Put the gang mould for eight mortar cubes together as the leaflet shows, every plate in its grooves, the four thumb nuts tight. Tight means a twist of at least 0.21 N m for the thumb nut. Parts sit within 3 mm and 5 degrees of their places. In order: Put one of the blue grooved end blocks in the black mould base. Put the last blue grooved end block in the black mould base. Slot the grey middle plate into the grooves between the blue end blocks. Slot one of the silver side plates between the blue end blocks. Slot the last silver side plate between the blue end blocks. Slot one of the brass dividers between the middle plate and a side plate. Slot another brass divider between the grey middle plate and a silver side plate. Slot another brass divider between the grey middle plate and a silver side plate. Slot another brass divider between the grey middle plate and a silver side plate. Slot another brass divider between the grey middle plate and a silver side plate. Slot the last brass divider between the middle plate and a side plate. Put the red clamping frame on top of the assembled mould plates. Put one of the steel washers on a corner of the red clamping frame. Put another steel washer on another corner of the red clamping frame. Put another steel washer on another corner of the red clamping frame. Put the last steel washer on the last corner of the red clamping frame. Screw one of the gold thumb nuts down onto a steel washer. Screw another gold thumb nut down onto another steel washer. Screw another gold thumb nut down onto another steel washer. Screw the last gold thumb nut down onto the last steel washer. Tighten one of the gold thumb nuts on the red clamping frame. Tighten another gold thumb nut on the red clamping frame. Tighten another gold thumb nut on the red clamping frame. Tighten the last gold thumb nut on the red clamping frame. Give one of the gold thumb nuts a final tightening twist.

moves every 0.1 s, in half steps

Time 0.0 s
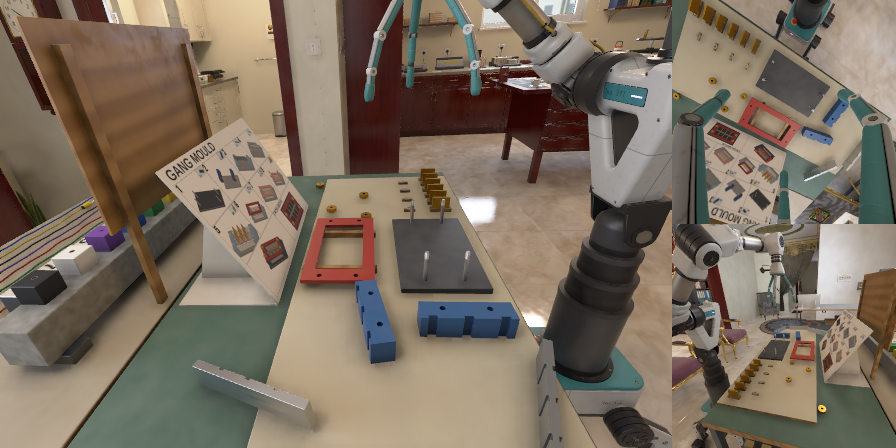C528 R535516405500600500494500400175t500404700i583548700m417548700e582461481

R502498497
hold
hold
hold
R503498499
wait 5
Rt500506500i495497500m505497500
R504496497t500512500i490494500m510494500
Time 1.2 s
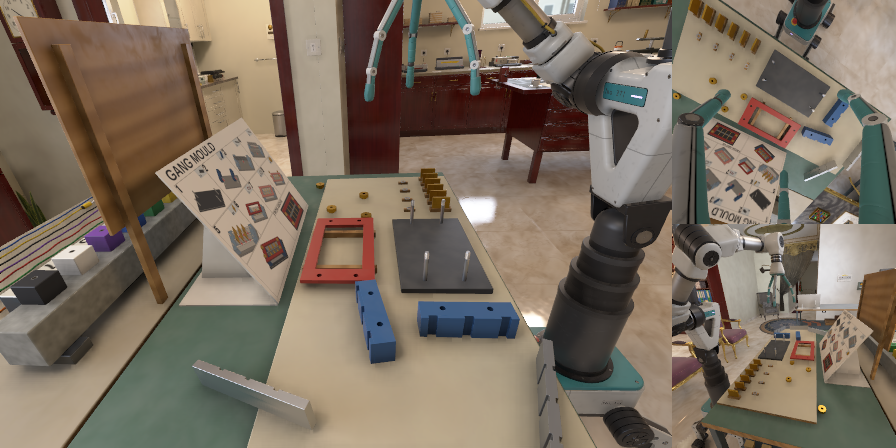C528 R535516405500600500494500400175t500404700i583548700m417548700e582461482

Rt500512500i490494500m510494500
Rt500511500i491495500m509495500
Rt500511500i490495500m510495500
R502498497t500511500i491495500m509495500
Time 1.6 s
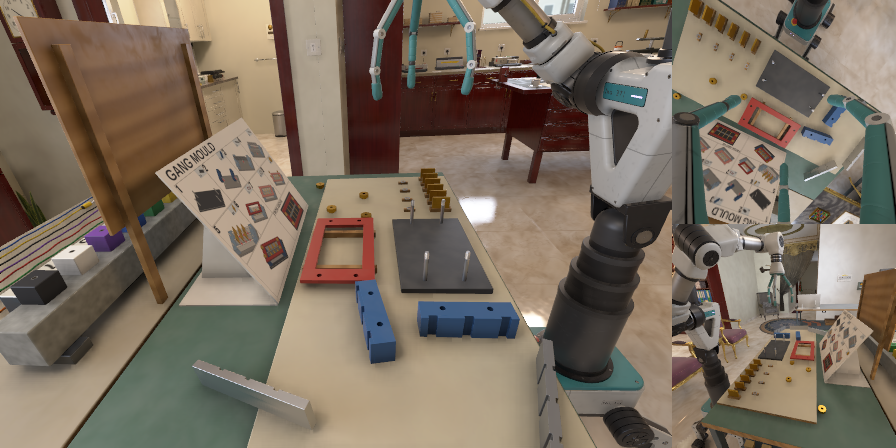C528 R535515405500600500494500400143t500423700i568539700m432539700e582460482

Rt500511500i491495500m509495500
Rt500511500i491494500m509494500
Rt500511500i491494500m509494500
Rt500511500i490494500m510494500
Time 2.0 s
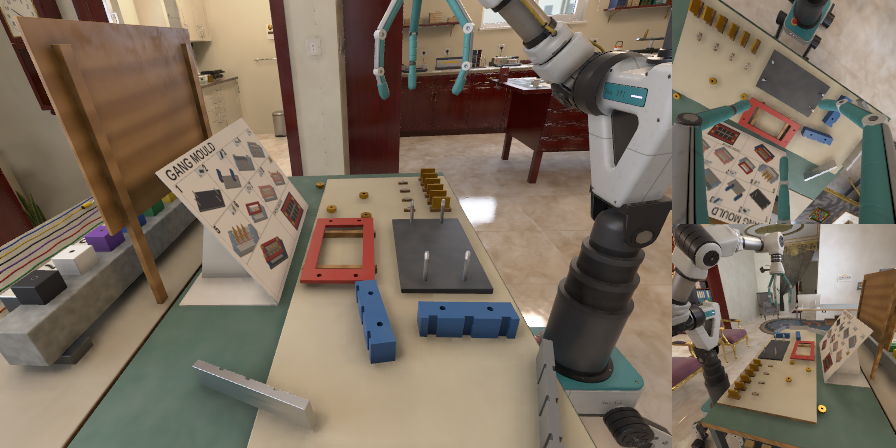C528 R535515405500600500494500400114t500438700i556532700m444532700e582460481

R505498496t500511500i490495500m510495500
Rt500511500i490495500m510495500
Rt500512500i490494500m510494500
Rt500512500i490494500m510494500
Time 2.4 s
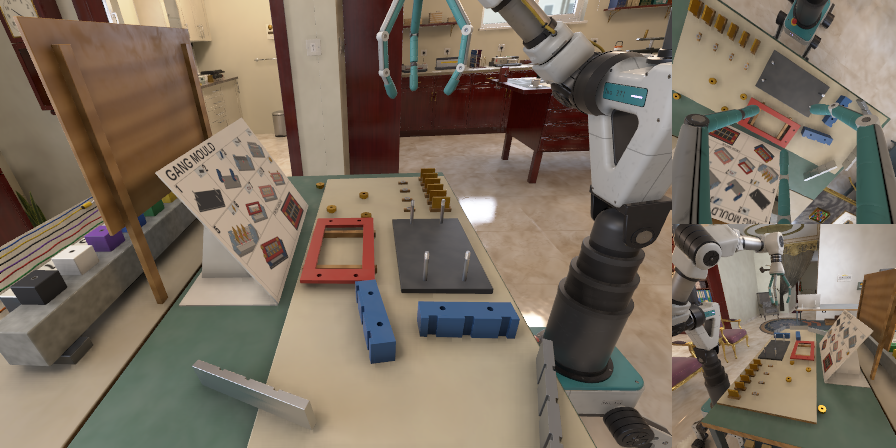C528 R535515405500600500494500400085t500453700i543525700m457525700e582460481

Rt500505500i490494500m510494500
Rt500505500i496497500m504497500
Rt500501500i499500500m501500500
Rt500513498i487492497m513492497
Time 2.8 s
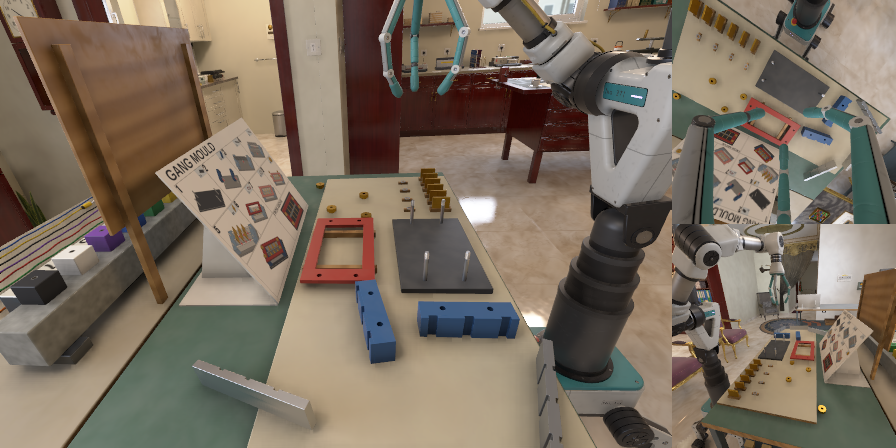C528 R535515405500600500494500400068t500461700i535520700m465520700e582460481

Rt500504499i495497499m505497499 B501502501
Rt500514497i482490496m518490496 B502509502
Rt500495501i506504501m494504501 B504518505
B506529507
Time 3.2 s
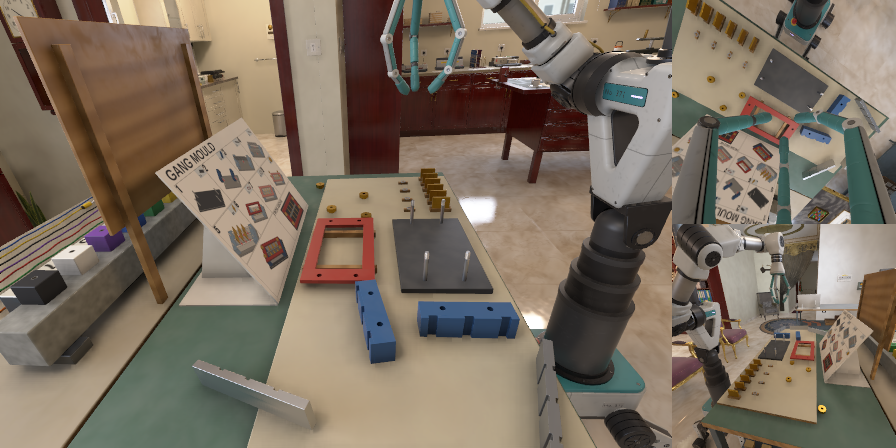C528 R534515402500600499494499400040t500472698i522513697m478513697e581460477

B509538510
Ri503502501m497502501 B511547512
Rt500499500 B512553514
B513558515
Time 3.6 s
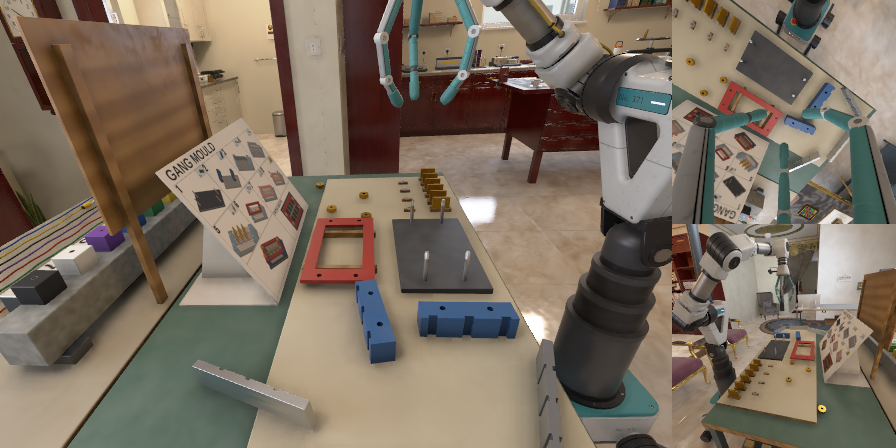C528 R530515381500600500497500400062t500463699i532519699m468519699e574461453

B514562517
R502496501 B515566518
B515568518
B515568518
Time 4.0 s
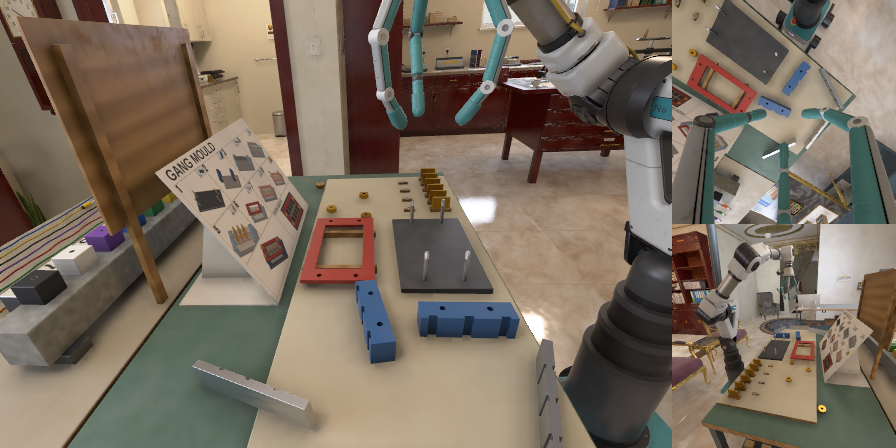C528 R524515343500600500503500400062t500463699i532519700m468519700e565460422

B515567518
B514564517
B513560516
B512554515
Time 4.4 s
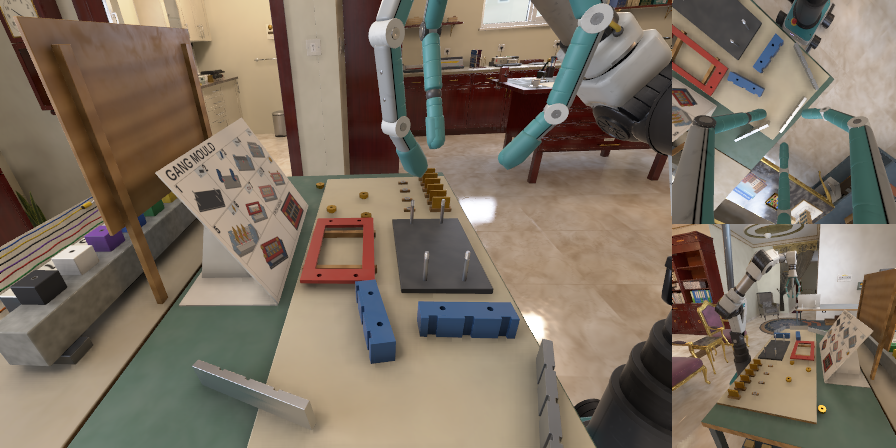C528 R521515308500600500508500400062t500463699i532519700m468519700e557460391

B511548513
B509540510
B507531508
B505521506
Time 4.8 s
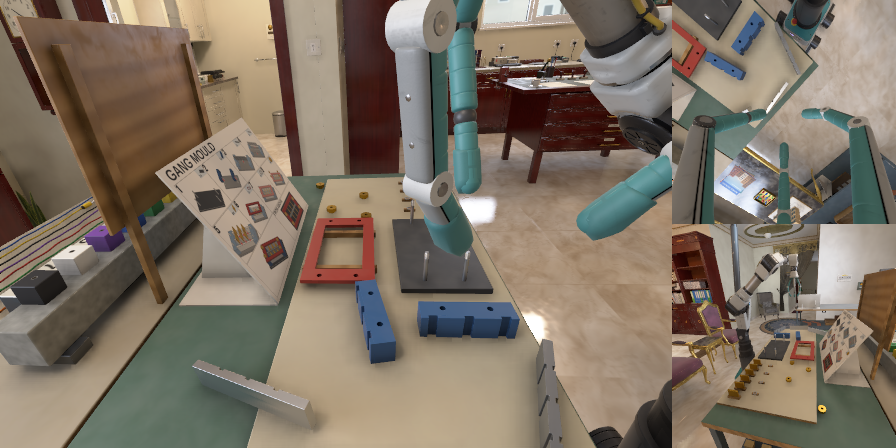C528 R520515286500600500511500401062t500463699i532519700m468519700e553460371

B503511503
hold
hold
hold
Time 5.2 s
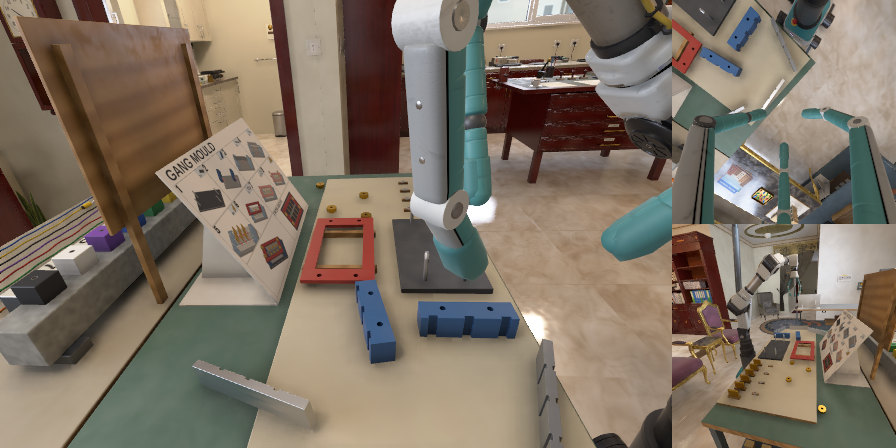C528 R520515284500600500512500401062t500463699i532519700m468519700e553460369

hold
hold
hold
hold
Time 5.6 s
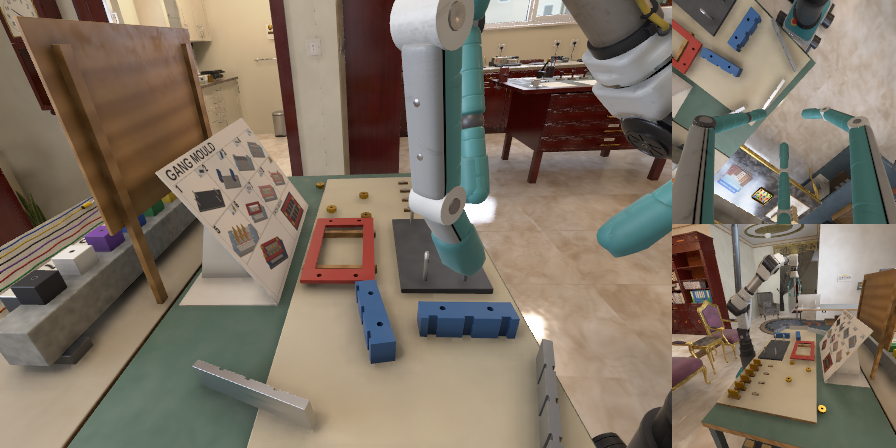C528 R520515284500600500512500401062t500463699i532519700m468519700e553460368

hold
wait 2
R502500497
R498502495498498503500
R492504489495496504500
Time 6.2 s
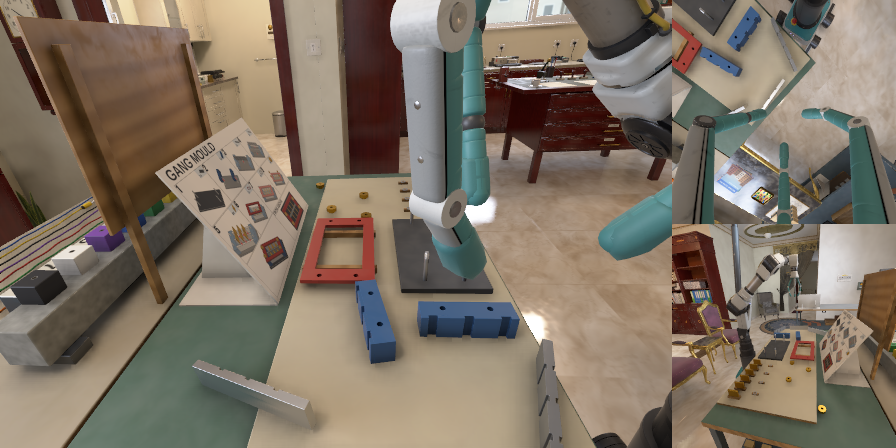C528 R519515283500600500512500401062t500463699i532519700m468519700e553461367

R488508484492492509500
R483510477489490512500
R477514471487486515500e493506512
R471516466483484518500e492506514
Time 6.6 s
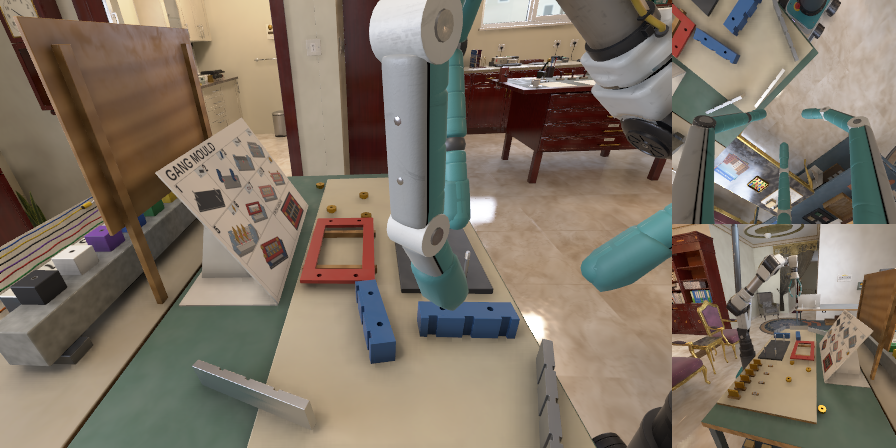C528 R516517280494600494517495402062t500463699i532519700m468519700e552462369

R468518459481480522500e491508516
R467516452479474525500e490512522
R468514447477470528500e486516524
R470512439475464532500e488516530
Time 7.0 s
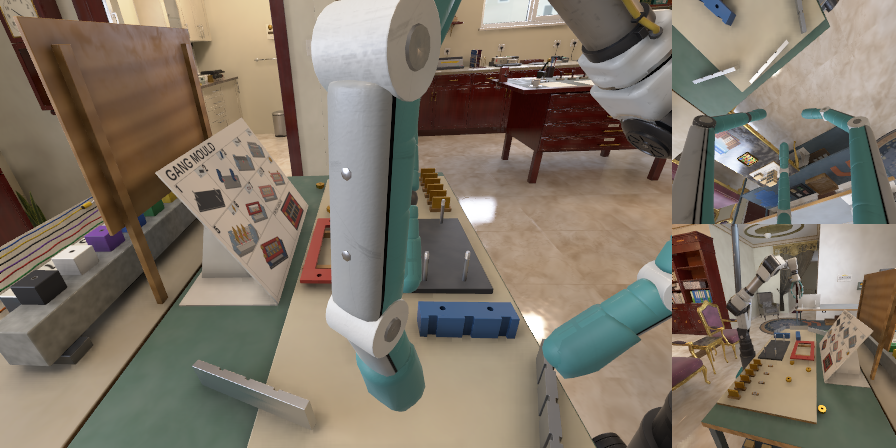C528 R509520272483597481532488406062t500463699i532519700m468519700e550463372

R475508433472458534500e486516529
R485504428470452538500e485518535
R499498424468448541500e485520540
R517494420467442543500e485522540
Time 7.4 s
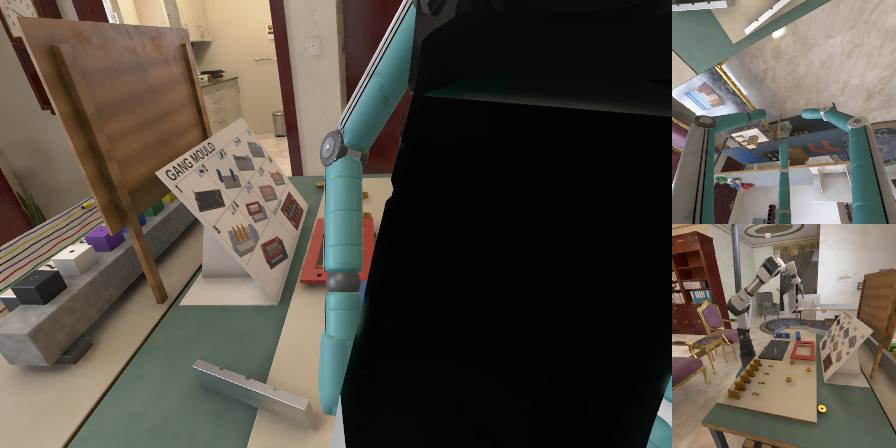C528 R505521261472589463554483418062t500463699i532519700m468519700e549465377

R532486419466436545500e485524542
R535468426462438547500e487522548
R516432443456448551500e495516559
R490392469448460551500e503510573
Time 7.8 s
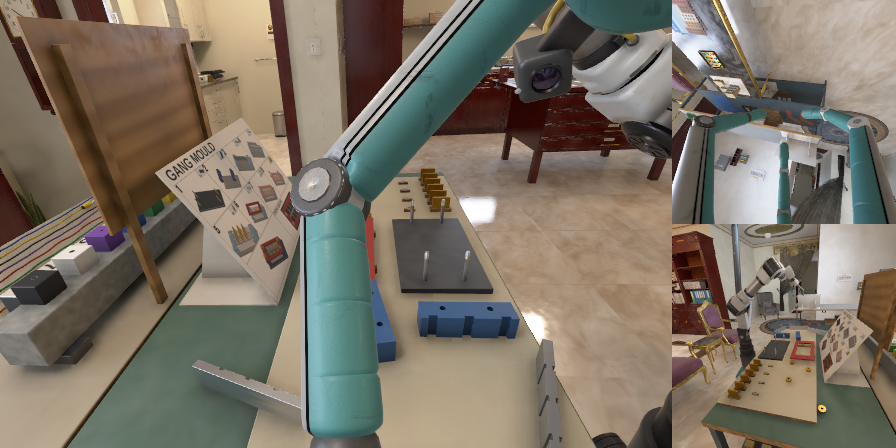C528 R508515245468567433585490449062t500463699i532519700m468519700e547468384

R477364496447466550500e510508584
R484356516447464550500e517506588
R511364534453458552500e522508592
R541388546459452548500e522514592
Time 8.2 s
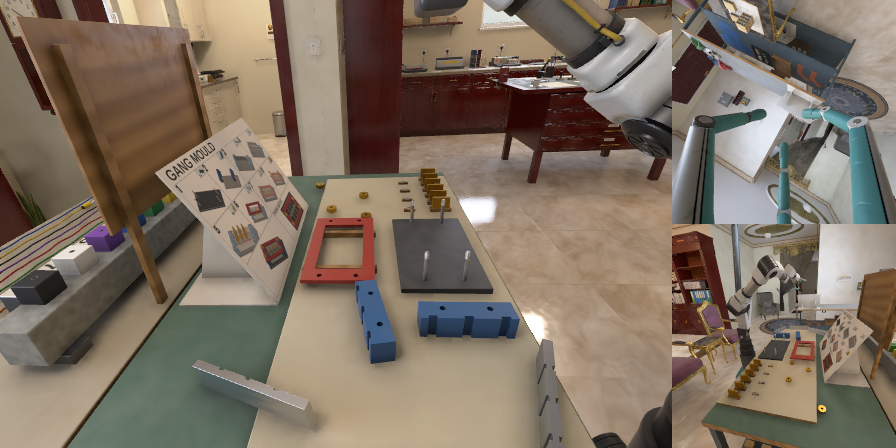C528 R505490245469534411595505469062t500463699i532519700m468519700e551468398

R561412550466452536500
R567440544472456514500e494546568
R577462534475456500500e479560550
R597484527485450498500e472566537
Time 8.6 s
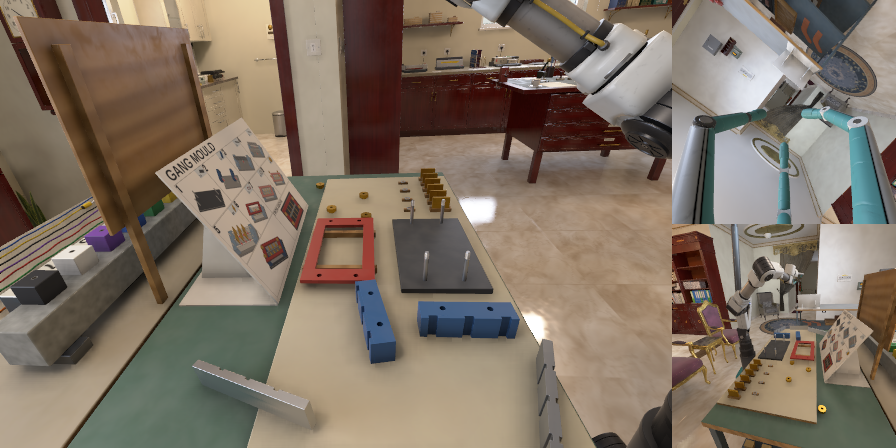C528 R517476252489513401598515491062t500463699i532519700m468519700e552473410

R624502528493444508500e473564531
R637526538505442516500e477560528
R636552548512444523500e478562527
R621576558520448525500e481560526
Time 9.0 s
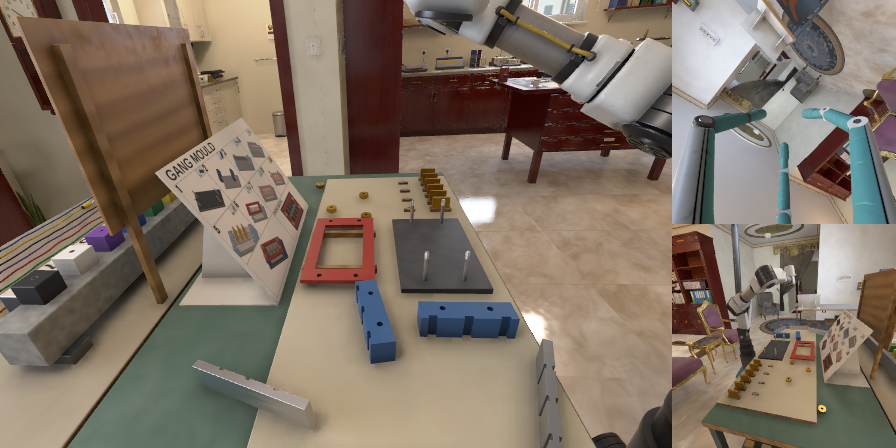C528 R537477257516512402596520518062t500463699i532519700m468519700e548482415

R600600567528452525500e483558522
R578616573535460524500e486556524
R556630580540466527500e488554521
R534638583544474527500e492550523
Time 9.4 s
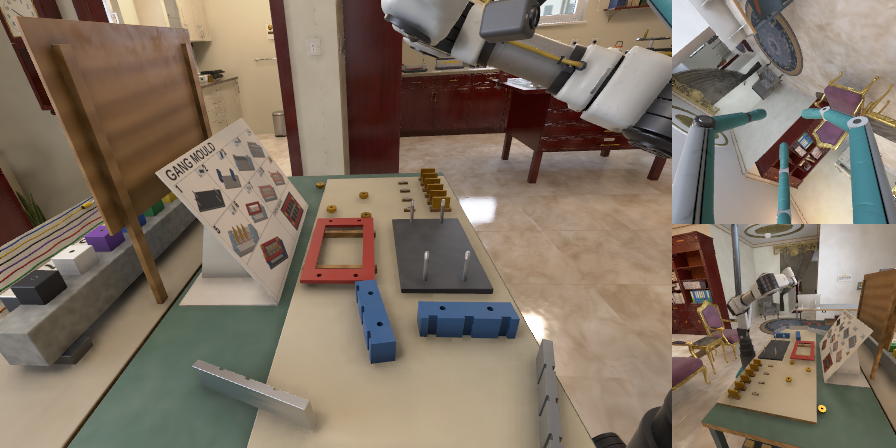C528 R555495269537530412584528545062t500463699i532519700m468519700e546491420

R516644589548478534500e494546522
R508652601548476541500e500542525
R508658617547468551500e506538531
R505656631546458560500
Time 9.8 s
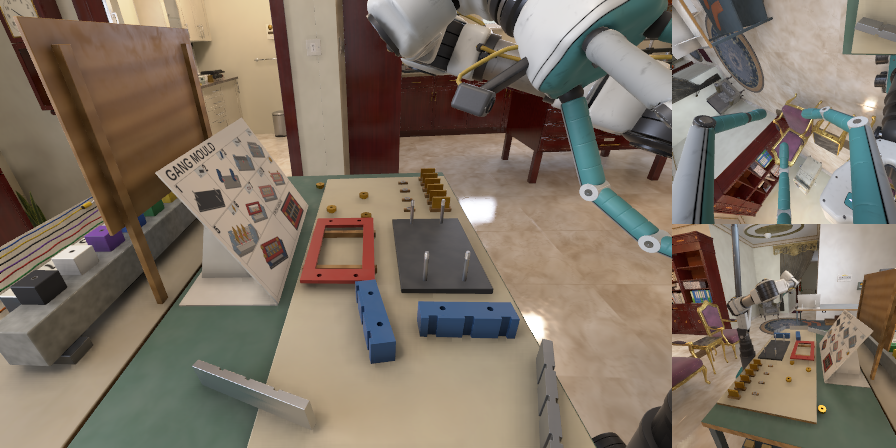C528 R559526289538563432568530567062t500463699i532519700m468519700e546499424

R498648639546454560500e514526533
R489632638546456558500e514526533
R479616632545460550500
R471596626543464547500e515520527
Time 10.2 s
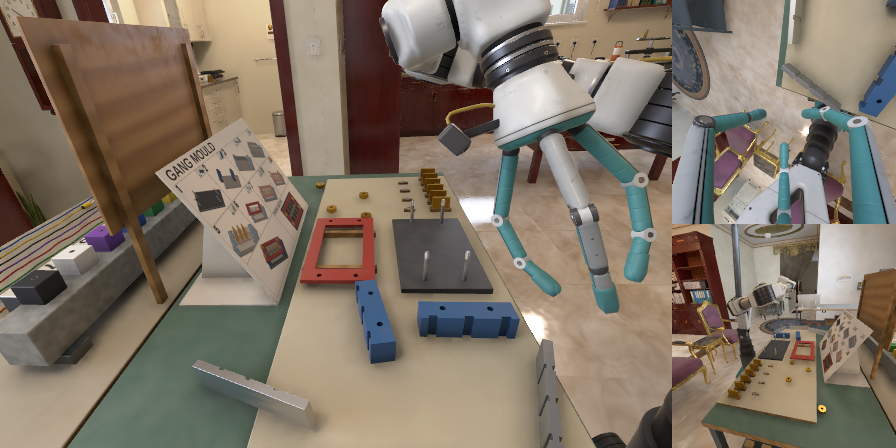C528 R557549312529585456542530586062t500463699i532519700m468519700e549503430

R470578616541468541500e515520527
R468562606538472535500e514518524
R468550594536478529500e512516520
R470538582532482525500e512514520
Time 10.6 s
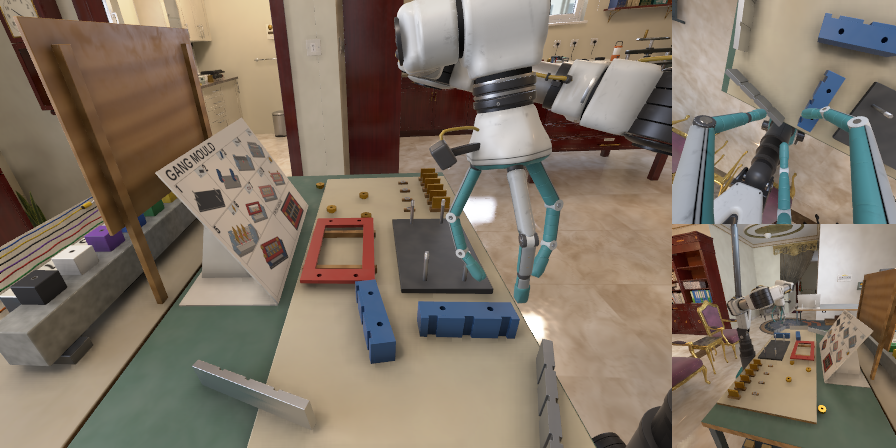C528 R550565336512598484518514597062t500463699i532519700m468519700e551506434

R476528567527486522500
R481520554521490516500
R486512541516492512500
R493506526511496509500
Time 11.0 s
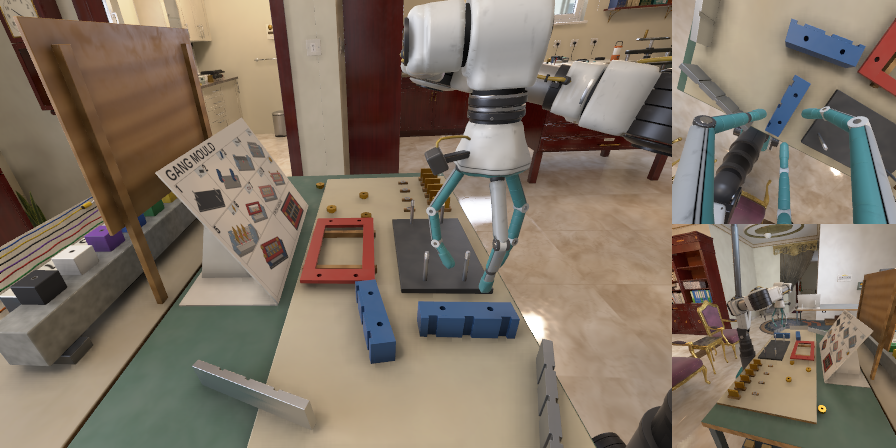C528 R546569347502600497510503599062t500463699i532519700m468519700e553507436

hold
R501500503
hold
hold
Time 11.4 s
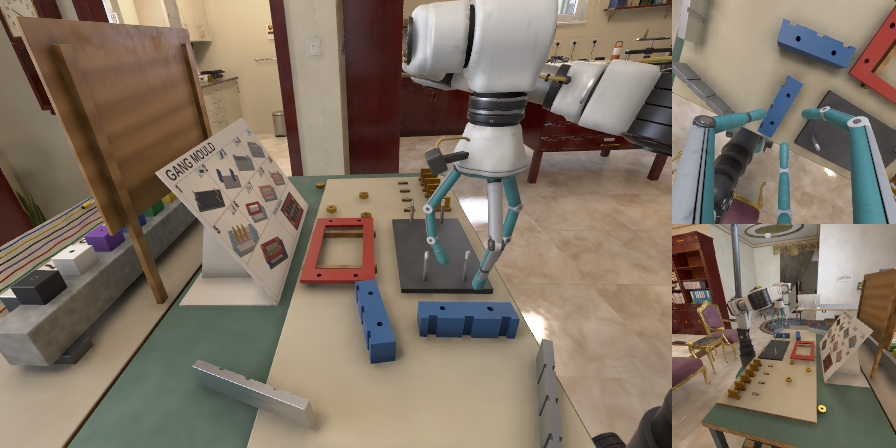C528 R545570349500600500510500600062t500463699i532519700m468519700e553507437

R504516497
R502534497500498500500
R501554498
R501560498
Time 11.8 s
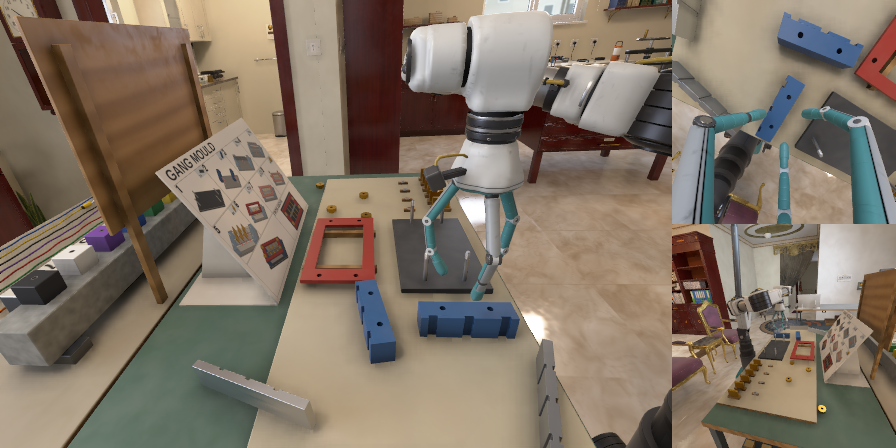C528 R545576349500600500509500600062t500463699i532519700m468519700e553509437

R503556499
R504544497502500501500
R504526497
hold
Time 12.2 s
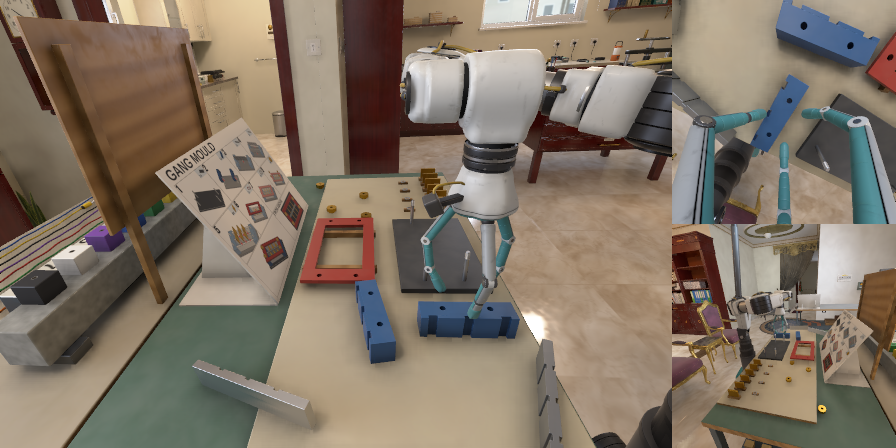C528 R545583349500600500509500600062t500463699i532519700m468519700e552513437

R503502499500500500500
hold
hold
R502498497
hold
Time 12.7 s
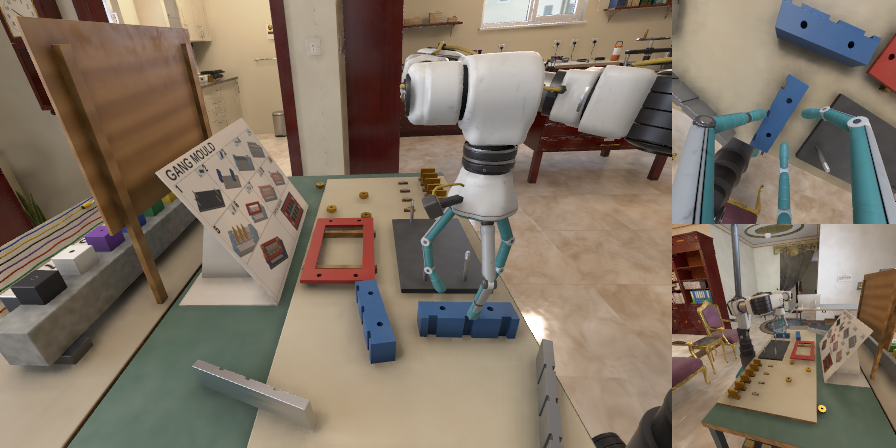C528 R545584349500600500509500600062t500463699i532519700m468519700e552513437

hold
hold
R503512499
R502526497
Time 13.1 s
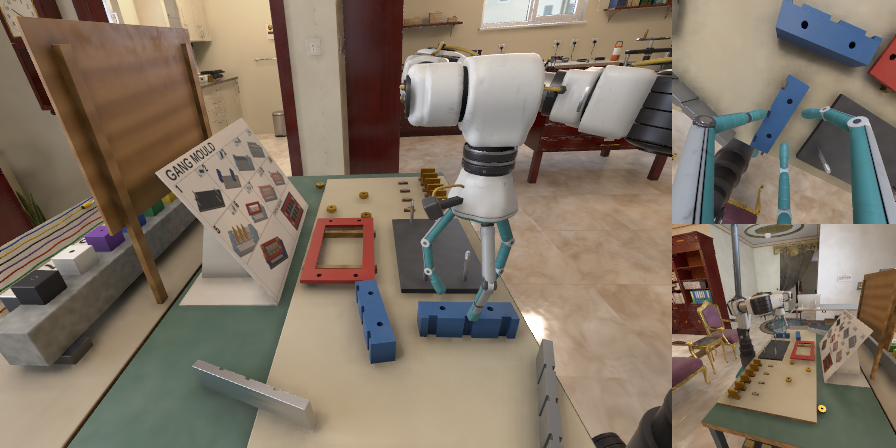C528 R545585349500600500509500600062t500463699i532519700m468519700e552513437

R502536497
R501534498
R503522499
R503510499
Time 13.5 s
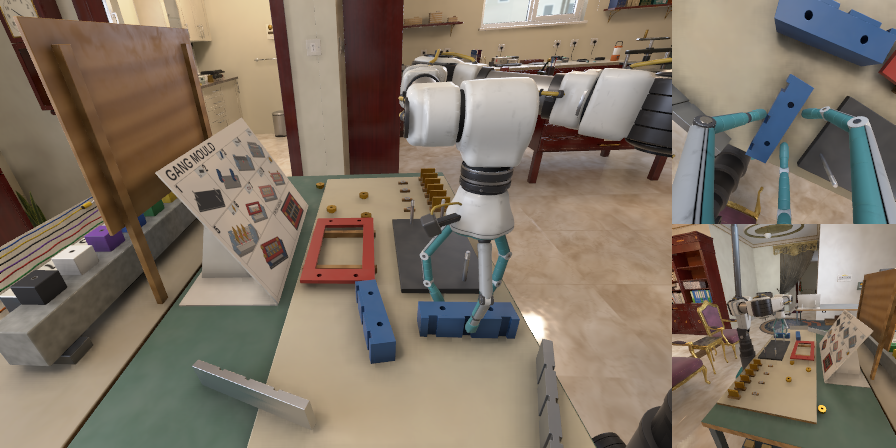C528 R545590349500600500509500600062t500463699i532519700m468519700e551516437

hold
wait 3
R501500498500502500500t500506500i495497500m505497500
R501502498t500511500i490494500m510494500
Rt500512500i489494500m511494500
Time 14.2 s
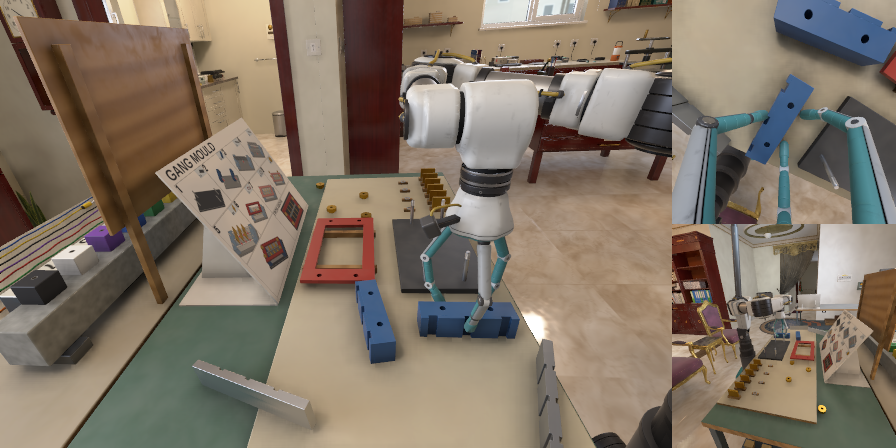C528 R545591349500600500509500600051t500469700i527516700m473516700e551517437

Rt500507500i489494500m511494500
Rt500502500i494496500m506496500
Rt500513496i488492495m512492495
Rt500529490i471482486m529482486
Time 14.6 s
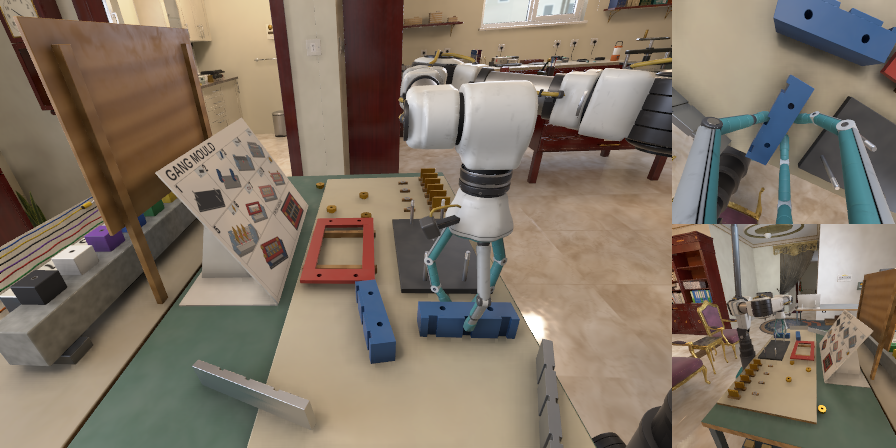C528 R545591349500600500510500600033t500471700i516511699m484511699e551517437

Rt500544481i458474474m542474474
Rt500546480i467474479m532473479
Ri476472483m523473483
Rt500542483i477471484m522471484
Ri478470484
R503488499i479470484m521470485
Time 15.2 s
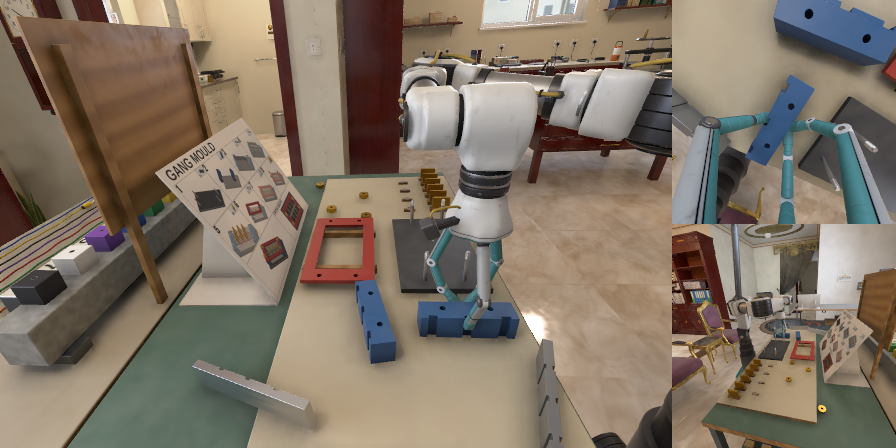C528 R545591349500600500510500600020t500472698i504510694m496510694e551517437

R503472499
R503446499i480470484m519470485
R503414502
R505388512499500502500t500544482i481469485m517469485
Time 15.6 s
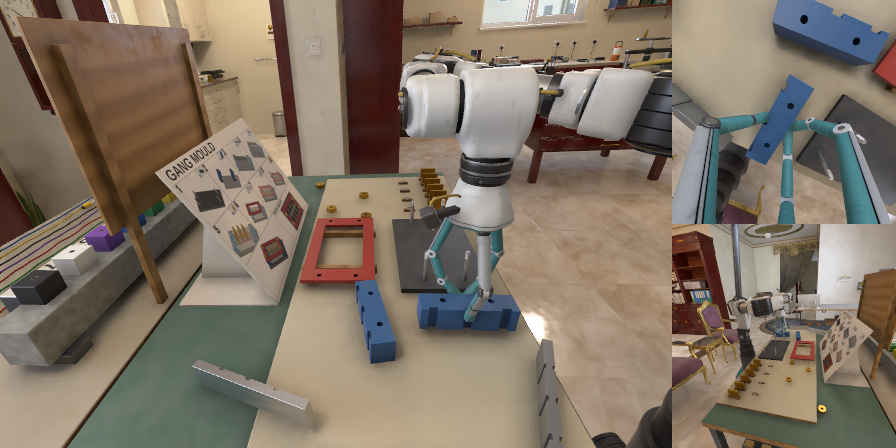C528 R545587349500600501510499600020t500472698i505509695m496509695e552515437

R505364528i482469485m516469485e538448530
R506366554i483468485m515468485
R510382581i485468485
R511412607m514468486
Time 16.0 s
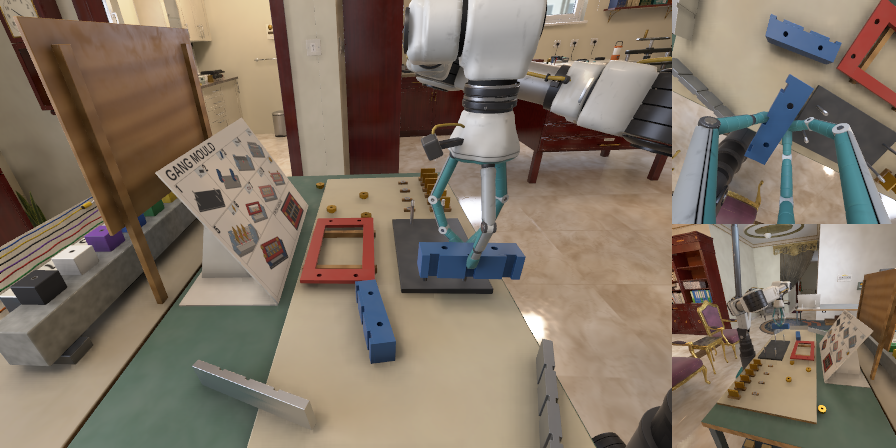C528 R545567355500600500510500600019t500471698i504508695m496508695e559507443

R510442625t500545481i486468486m513468486
R510464634i487468486m512468486
R511478637
R511486637t500546481i488468487m512469487
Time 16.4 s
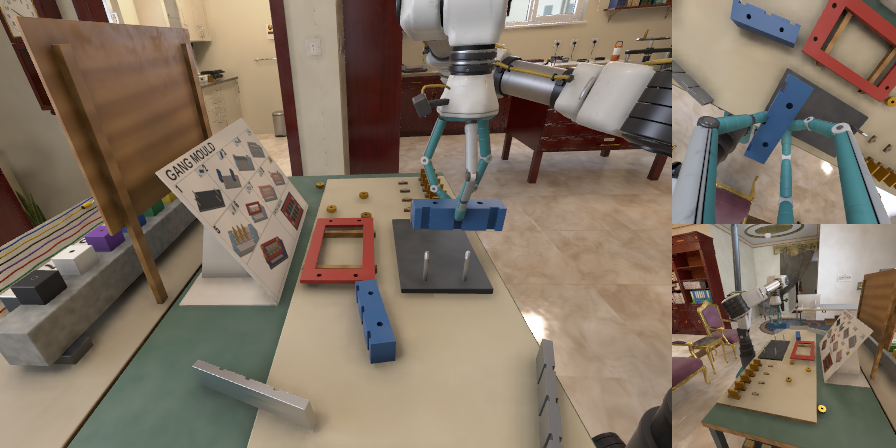C528 R547559379500600500510500600019t500470698i504507695m495507695e578513458

R512490638
R512492638
R512492638
R512496635
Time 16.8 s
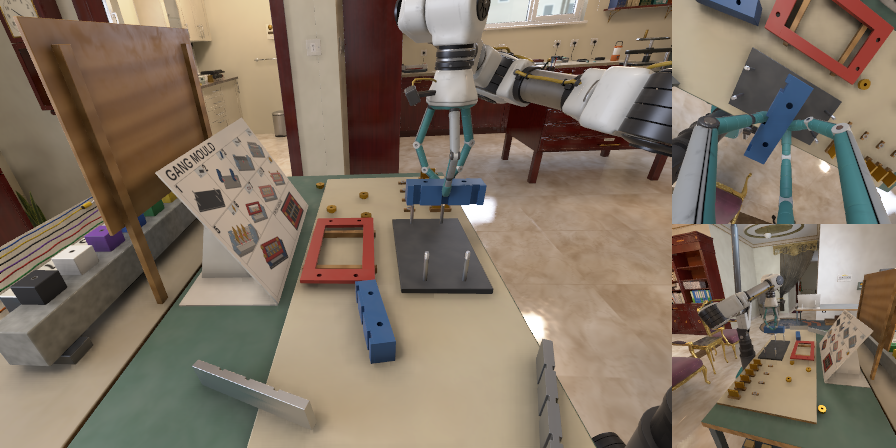C528 R548559403500600500510500600019t500470698i504507695m495507695e600520467

R511502632
R510514618
R511526600
R508532571
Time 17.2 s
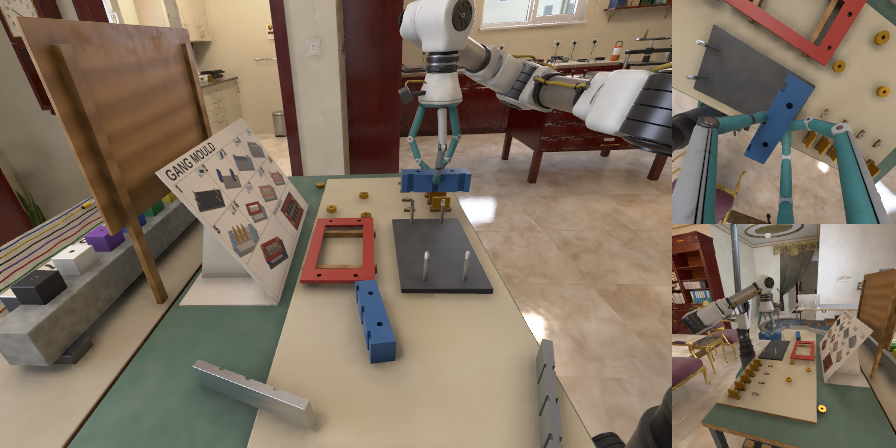C528 R550563424500600500510500600019t500470698i504507695m495507695e617525470

R506534542e544526504
R504524518e524522502
R502510505e513516501
Re508506502
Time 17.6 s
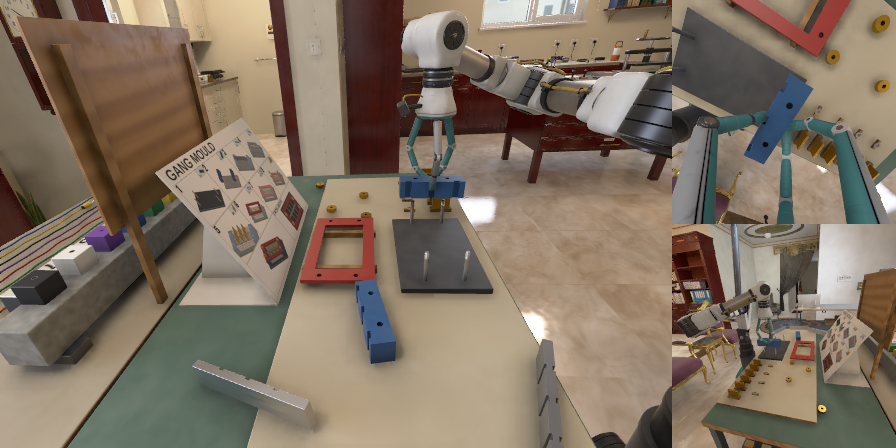C528 R550569430500600500510500600019t500470698i504507695m495507695e623529470

hold
Rt500547480i489469487m511469487
hold
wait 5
R503488495497500501500
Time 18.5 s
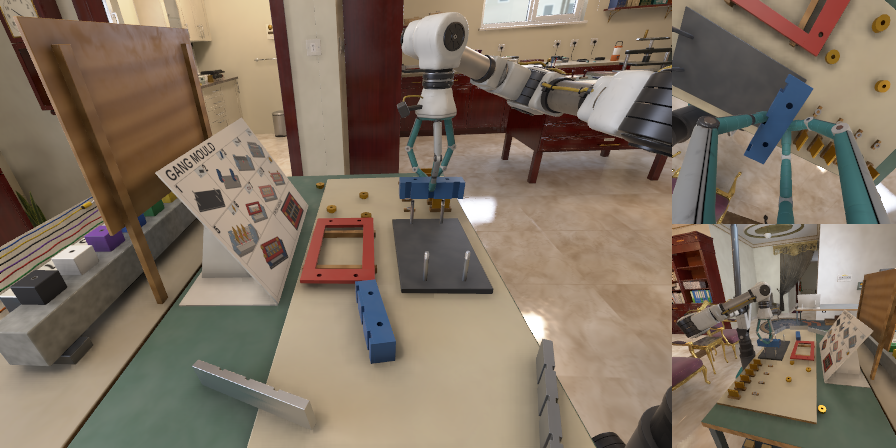C528 R550569431500600500510500600019t500470698i504507695m495507695e623529470

R503486495
R503486495
R503486495
hold
hold
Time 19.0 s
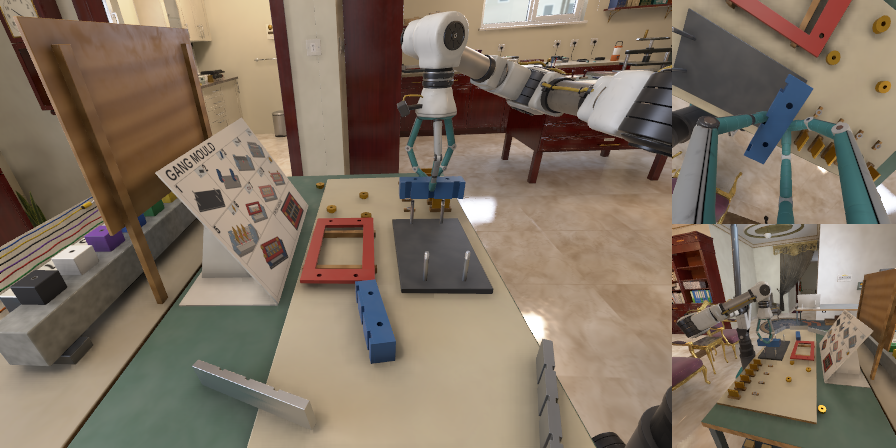C528 R550569430500600500510500600019t500470698i504507695m495507695e623529470

hold
Rt500548479i490469488m511469488
R501492498500498500500
R499494497499498497500
R497498498499496497500
R497498498
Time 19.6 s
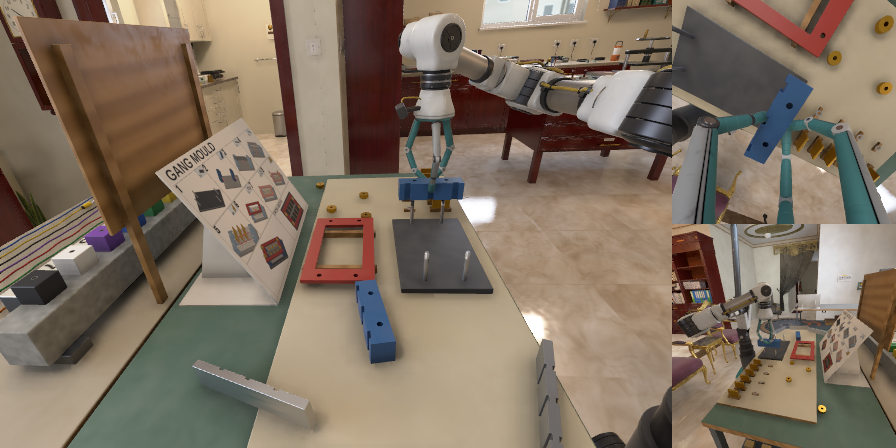C528 R549570430501600500508500600019t500470698i504507695m495507695e622528470

R499500497
R501498498
R502498497
R502498497
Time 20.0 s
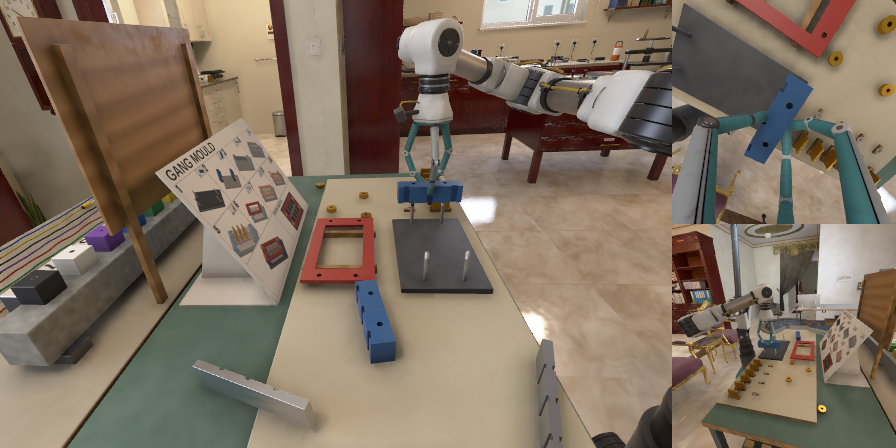C528 R549572430501600500508500600019t500470698i504507695m495507695e622528470

R504498497
R504500497
R504504497
R501504498
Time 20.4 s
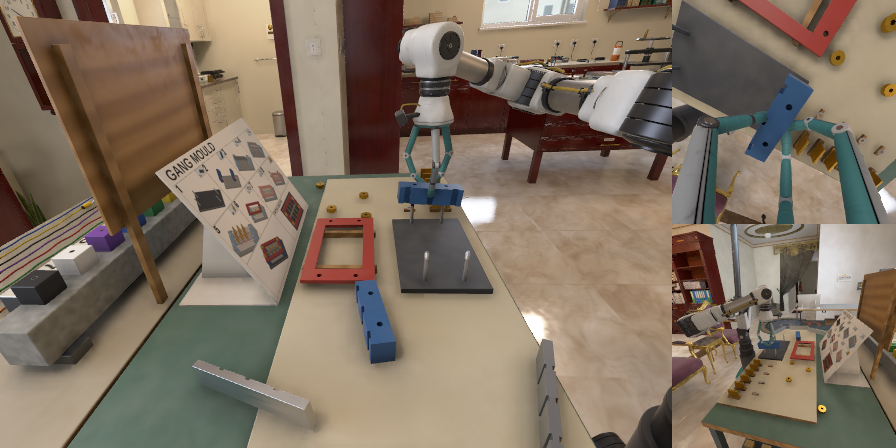C528 R550573430501600500507500600019t500470698i504507695m495507695e623529470

R500504500
R502484497
hold
hold
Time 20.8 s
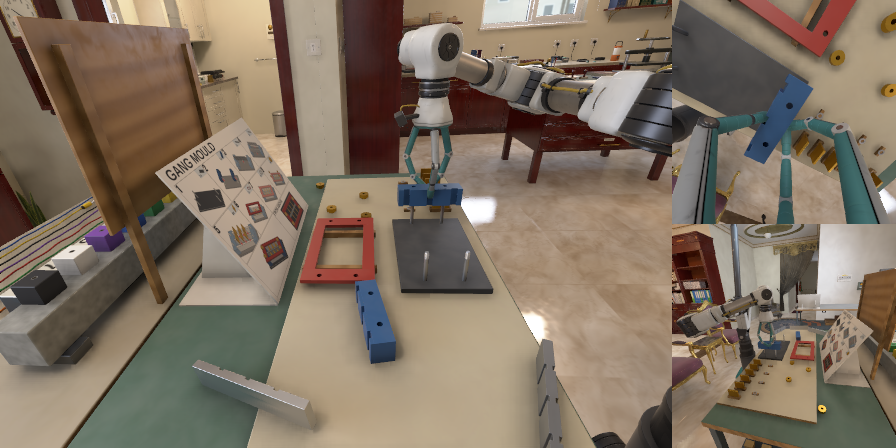C528 R549573430501600500508500600019t500470698i505507695m495507695e623529470

hold
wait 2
R504490497
R502496497
R502500497498500499500
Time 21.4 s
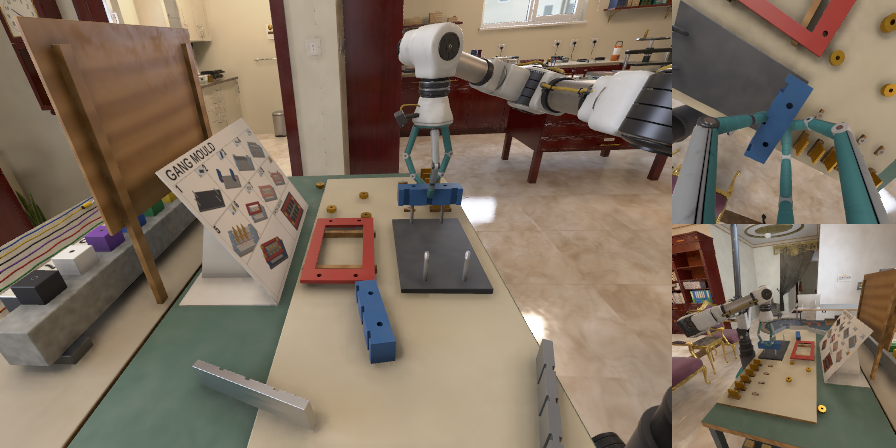C528 R549574430501600500508500600019t500470698i505507695m495507695e623528470

R504502497
R503500499
R502496497
R502494492
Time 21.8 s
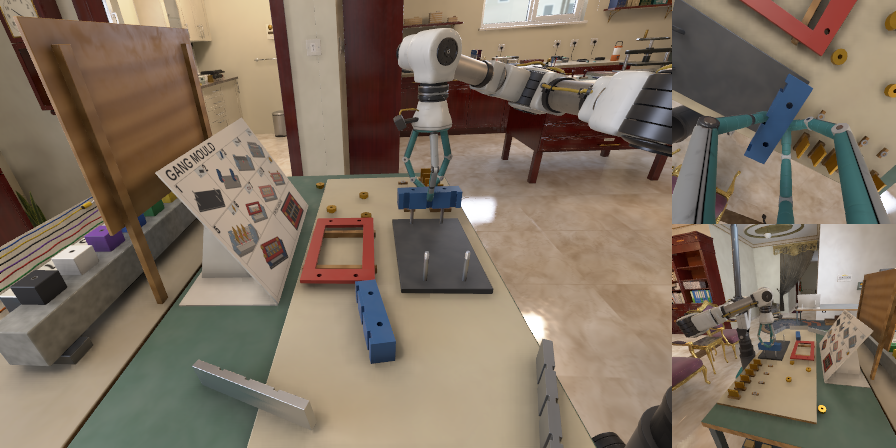C528 R549576430502600500508500600019t500470698i505507695m495507695e623529470

R504492493
R506492497
R504492497
R499492497
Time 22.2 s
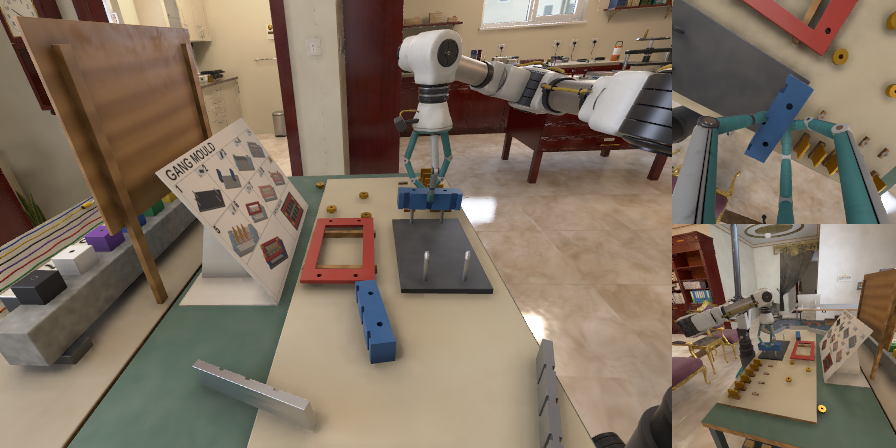C528 R549576430502600500508500600019t500470698i505507695m495507696e624529470

R500494496
R502498497
R502504497
R502508497
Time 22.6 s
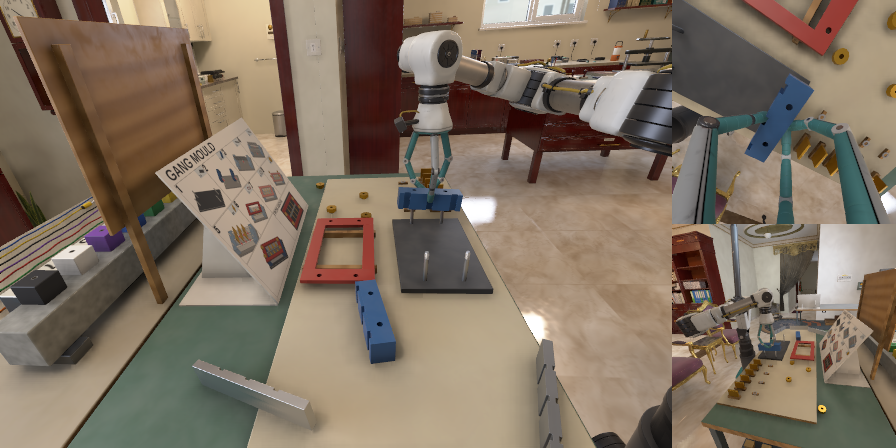C528 R549576430502600500508500600019t500470698i504507695m495507695e624529470

R501488498
R501488498
hold
hold
